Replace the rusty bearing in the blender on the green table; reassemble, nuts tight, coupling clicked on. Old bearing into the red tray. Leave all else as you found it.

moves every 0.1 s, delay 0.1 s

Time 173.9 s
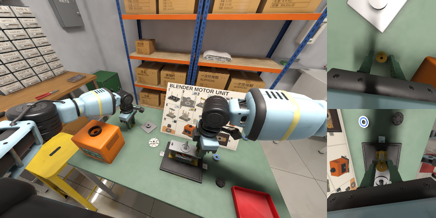C540 R538607308500600500493500400032e605535273 L452634367500600500469500405038e407559307 E512540

hold
R500500500500496500482
R500500500500477500500e500500500
R500500500500457500500
R500500501500447500500e500501500
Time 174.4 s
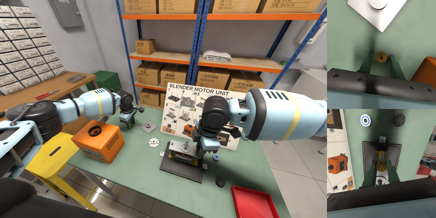C540 R538607308500600500508500400025e605535273 L452634367500600500469500405038e407559307 E512540

R500500500500446500500
R500500500500446500500e500501500
R500500500499445500500
R500500500499446500500e501503500
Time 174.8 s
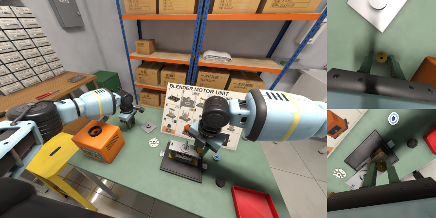C540 R538607308500600501577501437025e606536273 L452635367500600500469500405038e407559307 E512540

R500500500499446500500
R500500500500446500500e500501500
R500500500500446500500
R500500500500446500500e498500501
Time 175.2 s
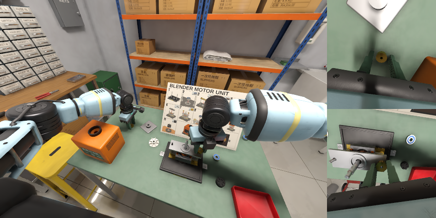C540 R538607308500600500599500514025e606537273 L452634367500600500469500405038e407559307 E512540

R500500500500446499500
R500500500500445500500
R500500500500446500500e500501500
R500500500500446500500
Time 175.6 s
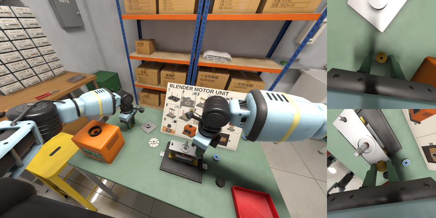C540 R538607308500600500557500582025e606538273 L452635367500600500469500405038e407559307 E512540

R500500500500446500500
R500500501500445500500e498499501
R500500501500445500500
R500500501500446500500
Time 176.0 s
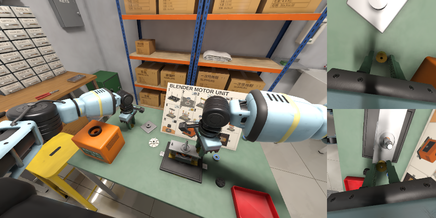C540 R538607308500600500478500598025e606538273 L452635367500600500469500405038e407559307 E512540

R500500501500446500500e500501500
R500500501500446500500
R500500500500446500500
R500500500500447500500e500500500
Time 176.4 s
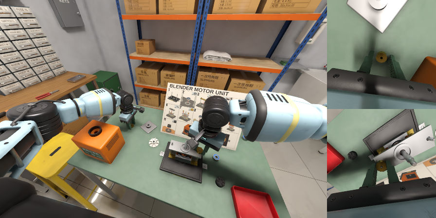C540 R538607309500600500414500550024e606539273 L452635367500600500469500405038e407559307 E512540

R500500500500446500500
R500500500500446500500
R500500500500446500500e498499501
R500500500500445500500
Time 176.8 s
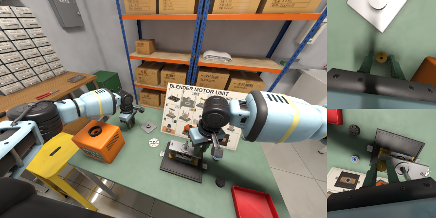C540 R538607309500600500404500472024e606540273 L452635367500600500469500405038e407559307 E512540

R500500500500449500500
R500500500500469500500
R500500500500493500510
R500500500500521500508
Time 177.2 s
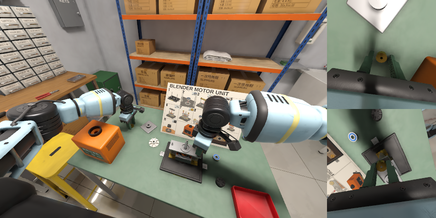C540 R538607309500600501443500418024e606541273 L452635367500600500469500405038e407559307 E512540

R500500500500543500500e498497501
R500501500500553500500
R500500500500554500500
R500500500500554500500e500498500
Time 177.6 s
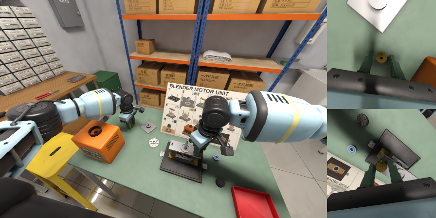C540 R538607308500600500410500457032e606540273 L452635367500600500469500405038e407559307 E512540

R500500500500554500500
R500500500500554500500
R500500500500554500500e499497500
R500500500500554500500
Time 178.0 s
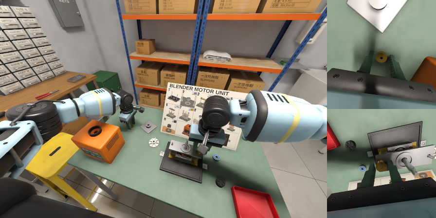C540 R538607308500600500407500537032e606540273 L452634367500600500469500405038e407559307 E512540

R500499501500554499500
R501501500500554499500e499499501
R500500500501555500500
R500500500500555500500e500498500
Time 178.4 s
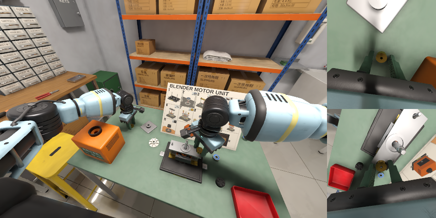C540 R538607308500600500474500596032e606539273 L452635367500600500469500405038e407559307 E512540

R500499500500554500500 L500499500
R500500500500554500500e499497500
R500500500500554500500
R500500500500554500500
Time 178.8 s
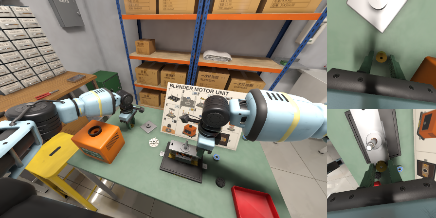C540 R538607308500600500544500590032e606538273 L452634367500600500469500405038e407559307 E512540

R500501500500554500500e500498500
R500500500501554500500
R500499500501554500500
R500500500500554500500e499496500
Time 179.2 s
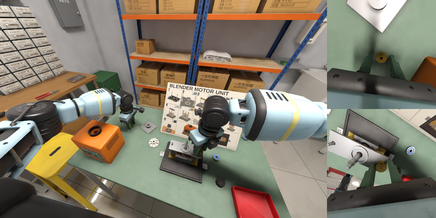C540 R538607308500600500596500529032e606537273 L452635367500600500469500405038e407559307 E512540

R500500500500554500500
R500500500500554500500
R500500500500554500500
R500500500501554500500e499496500
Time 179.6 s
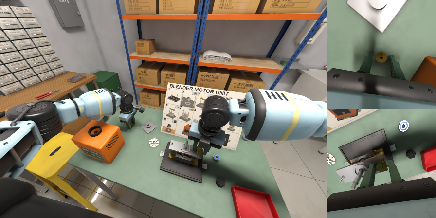C540 R538607309500600500586500449032e605536273 L452635367500600500469500405038e407559307 E512540

R500500500501553500500
R500500500500554500500
R500500500500551500500e499496500
R500500500500531500500
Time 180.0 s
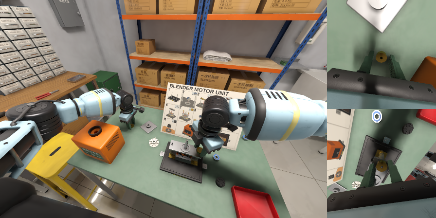C540 R538607309500600500521500402032e605536273 L452635367500600500469500405038e407559307 E512540

R500500500500511500500
hold
hold
R500500500500476500482
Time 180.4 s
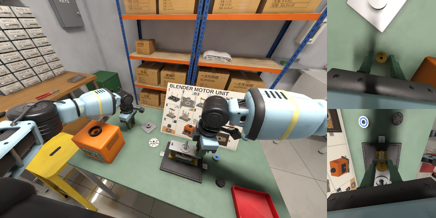C540 R538607309500600500493500400032e605535274 L452635367500600500469500405038e407559307 E512540

R500500500500454500500
R500500500500446500500e501503500
R500500501500446500500
R500500501500446500500e502500499
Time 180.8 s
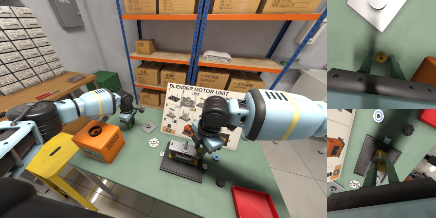C540 R538607308500600500546500411024e605536274 L452635367500600500469500405038e407559307 E512540

R500500501500446500500
R500500501499446500500
R500500501499446500500e500501500
R500500501500446500500
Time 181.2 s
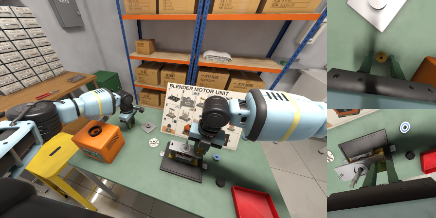C540 R538607308500600500596500473024e606537273 L452634367500600500469500405038e407559307 E512540

R500500501500446500500
R500500501500445500500e500500500
R500500501499446500500
R500500501499446500500
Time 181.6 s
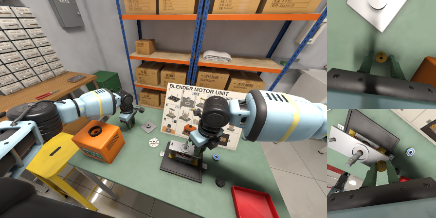C540 R538607309500600501585500553024e606537273 L452635367500600500469500405038e407559307 E512540

R500500501500446500500e501503500
R500500501500446500500
R500500501500445500500e500500500
R500500501499445500500
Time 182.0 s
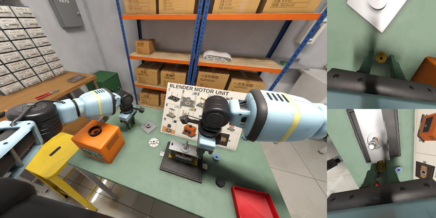C540 R538607308500600501520499598024e606538273 L452635367500600500469500405038e407559307 E512540

R500500500499446500500
R500500500500446500500e500500500
R500500500500446500500
R500500500499446500500
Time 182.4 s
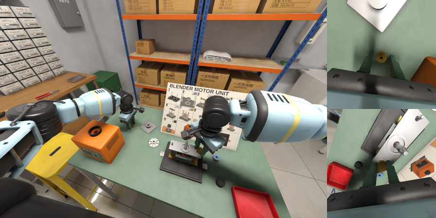C540 R538607308500600501441499581024e606539273 L452635367500600500469500405038e407559307 E512540

R500500500499446500500e498499501
R500500500500446500500
R500500500500446500500
R500500500500446500500
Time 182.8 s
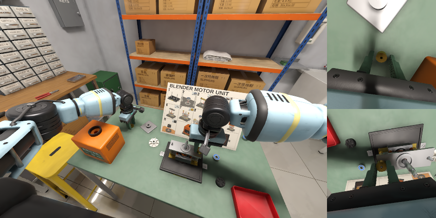C540 R538607308500600500401500512024e606539273 L452635367500600500469500405038e407559307 E512540

R500500500500445500500e498499501
R500500500500446500500
R500500500500450500500
R500500500500469500500
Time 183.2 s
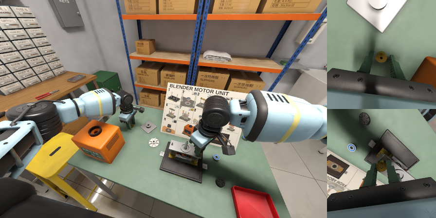C540 R538607308500600500424500435024e606540273 L452635367500600500469500405038e407559307 E512540

R500500500500493500510
R500500500500521500508e499495500
R500500500500543500500
R500499501500552500500
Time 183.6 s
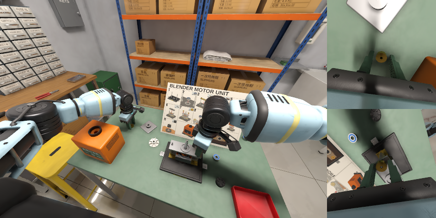C540 R538607308500600500426500432032e606540273 L452635367500600500469500405038e407559307 E512540

R500500500500554500500
R500500500500554500500e500497500
R500500500500554500500
R500500500500554500500
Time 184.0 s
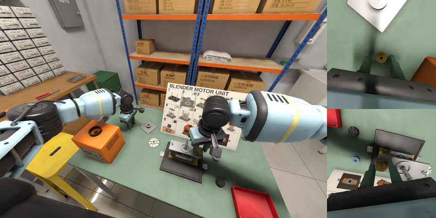C540 R538607308500600500400500497032e606540273 L452635367500600500469500405038e407559307 E512540

R500500500500554500500e500499500
R500500500500554499500
R500500500500554499500
R500500500500554500500e499496500
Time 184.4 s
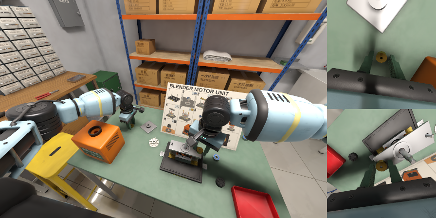C540 R538606308500600500430500571032e606539273 L452635367500600500469500405038e407559307 E512540

R500500500501554500500
R500500500501554500500
R500501500500554500500
R500500500500555500500e500498500
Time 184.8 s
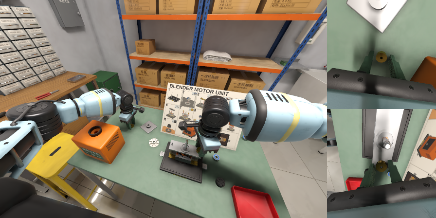C540 R538607309500600501504499600032e606538273 L452635367500600500469500405038e407559307 E512540

R500500500500554500500
R500499500500554500500e501496499
R500499500500554500500
R500500500500554500500
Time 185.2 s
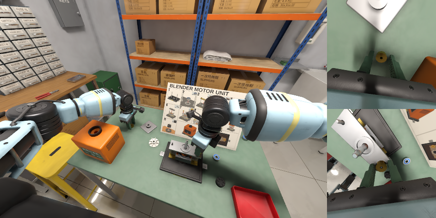C540 R538607309500600500576500564032e606538273 L452635367500600500469500405038e407559307 E512540

R500501500500554500500e500497500
R500500500501554500500
R500500500501554500500
R500500500500554500500e501497499
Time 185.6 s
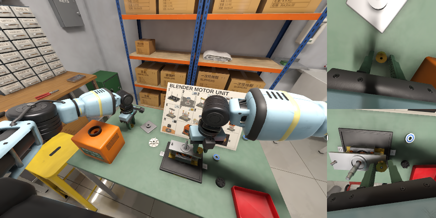C540 R538606308500600500599500488032e605536273 L452635367500600500469500405038e407559307 E512540

R500500500500554500500
R500500500500554500500
R500500500501555500500e499496500
R500500500501554500500
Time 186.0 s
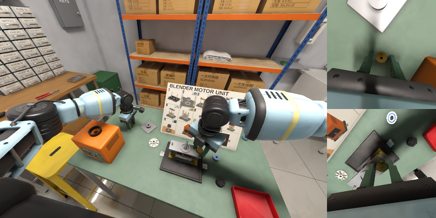C540 R538607308500600500559500419032e605536273 L452635367500600500469500405038e407559307 E512540

R500499500500550500500
R500500500500531500500
R500500500500512500500
hold
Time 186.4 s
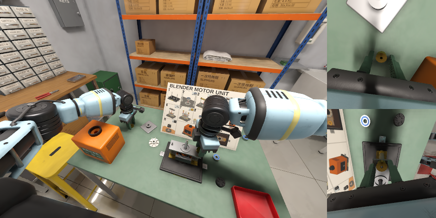C540 R538606309500600500495500400032e605535273 L452635367500600500469500405038e407559307 E512540

hold
R500500500500476500482e500499500
R500500500500454500500
R500500500500446500500e500501500
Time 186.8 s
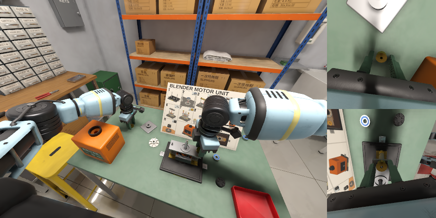C540 R538606308500600500507500400027e605535273 L452635367500600500469500405038e407559307 E512540

R500500501500446500500
R500500501500446500500
R500500501499446500500e501502500
R500500501499446500500
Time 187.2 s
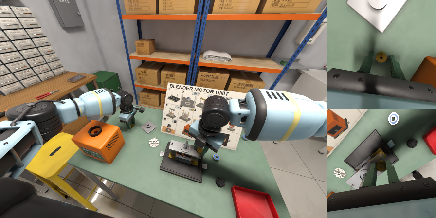C540 R538607308500600501578500437024e606536273 L452635367500600500469500405038e407559307 E512540

R500500501499445500500e500501500
R500500501500445500500
R500500501500446500500
R500500501500446500500e500500500
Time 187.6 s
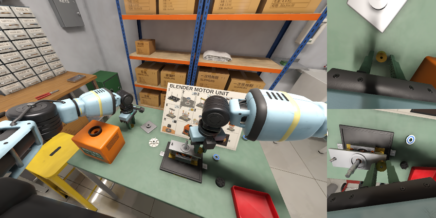C540 R538607309500600500599500515024e606537273 L452635367500600500469500405038e407559307 E512540

R500500501500446500500
R500500501500446500500
R500500501500446500500e499503501
R500500501500446500500
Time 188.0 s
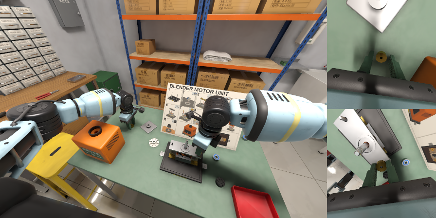C540 R538607309500600501557500582024e606538273 L452635367500600500469500405038e407559307 E512540

R500500501500446500500e498499501
R500500501500446499500
R500500500500445499500
R500500500499446500500e499502501
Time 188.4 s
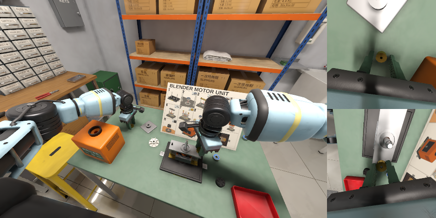C540 R538606309500600501478499598024e606538273 L452634367500600500469500405038e407559307 E512540

R500500500499446500500
R500500500500445499500e498499501
R500500500500445499500
R500500500500446500500
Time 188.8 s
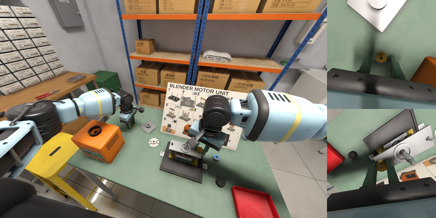C540 R538606308500600500413500550024e606539273 L452634367500600500469500405038e407559307 E512540

R500500500500446500500e498500501
R500500500500446499500
R500500500500446500500
R500500500500446500500e500500500
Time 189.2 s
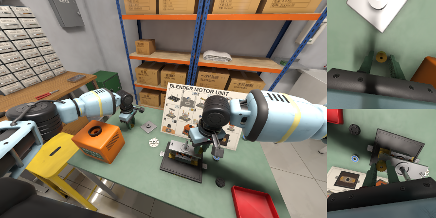C540 R538606309500600500408500461024e607540273 L452635367500600500469500405038e407559307 E512540

R500500500500450499500
R500500500500468499500
R500500500500492500510
R500500500500521500508
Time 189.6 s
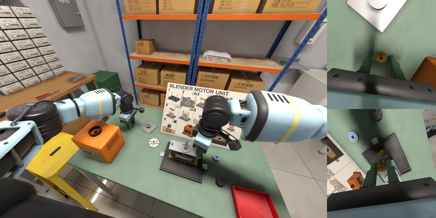C540 R538606308500600500444500417024e606540273 L452635367500600500469500405038e407559307 E512540

R500500500500544500500
R500500500500553500500e498497501
R501500500500554499500
R500500500500554499500
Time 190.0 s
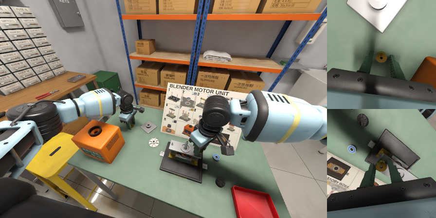C540 R538606308500600500410500457032e606540273 L452635367500600500469500405038e407559307 E512540

R500500500501554500500e500499500
R500500500501554500500
R500500500500554500500e499497500
R500500500500554500500
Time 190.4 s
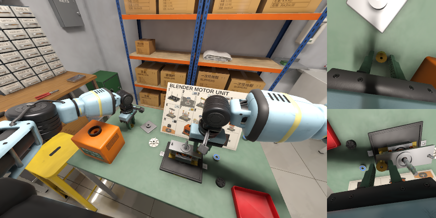C540 R538606308500600501407500537032e606539273 L452634367500600500469500405038e407559307 E512540

R500500501500554500500
R500501500500554500500e500498500
R500500500501554500500
R500500500501554500500
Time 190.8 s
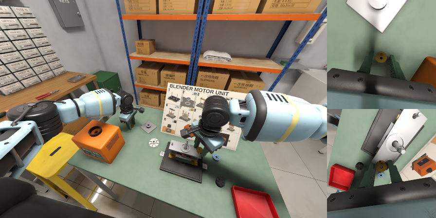C540 R538607309500600500464500593032e606539273 L452635367500600500469500405038e407559307 E512540

R500500500500554500500e500498500
R500500500500554500500
R500500500500554500500
R500500500500554500500e500498500
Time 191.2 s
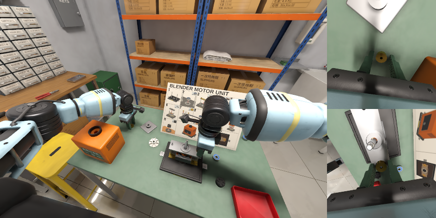C540 R538606309500600501543499590032e606538273 L452635367500600500469500405038e407559307 E512540

R500500500500554500500
R500499500500554500500e501496499
R500499500500554500500
R500500500501555500500
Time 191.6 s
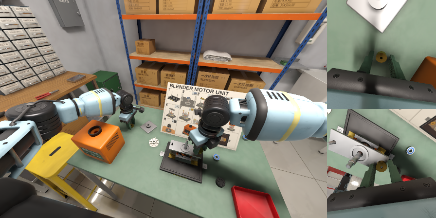C540 R538606308500600500596500530032e606537273 L452634367500600500469500405038e407559307 E512540

R500501500501554500500e499496500
R500500500500554500500
R500500500500554500500
R500500500501554500500e500499500
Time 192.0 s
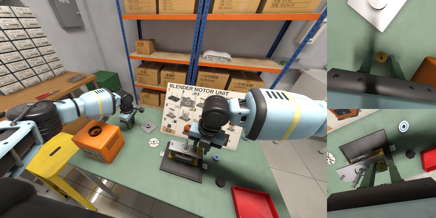C540 R538606309500600500581500441032e605536273 L452635367500600500469500405038e407559307 E512540

R500500500501554500500
R500500500500554500500e501496499
R500500500500550501500
R500500500500532500500
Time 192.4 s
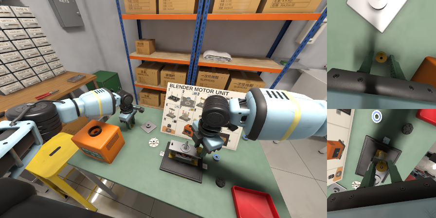C540 R538606309500600500512500401032e605535273 L452634367500600500469500405038e407559307 E512540

R500500500500511500500
R500500500
hold
hold
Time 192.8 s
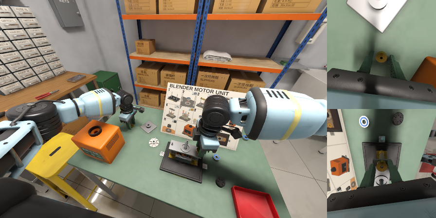C540 R538606308500600500494500400032e605535273 L452635367500600500469500405038e407559307 E512540

R500500500
R500500500500488500482
R500500500500468500500e500499500
R500500500500454500500
R500500501500450500500
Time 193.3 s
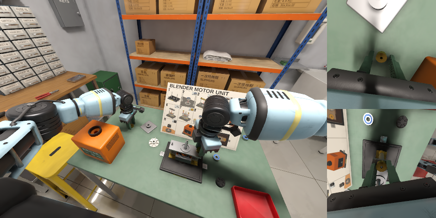C540 R538606308500600500516500401025e605535273 L452634367500600500469500405038e407559307 E512540

R500500500500449500500e500501500
R500500500500449500500
R500500500500449500500
R500500500499450500500e500501500
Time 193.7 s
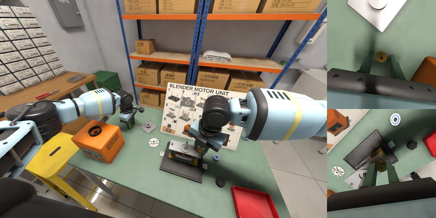C540 R538606308500600501581500441024e606536273 L452634367500600500469500405038e407559307 E512540

R500500500499449500500
R500500500500449500500
R500500500500449499500e499501501
R500500500500449499500
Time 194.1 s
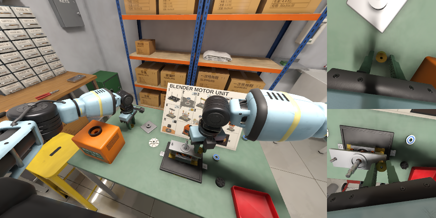C540 R538607309500600501599500514024e606538273 L452635367500600500469500405038e407559307 E512540

R500500500500449500500
R500500500500450500500e498500501
R500500500500450499500
R500500500500449499500
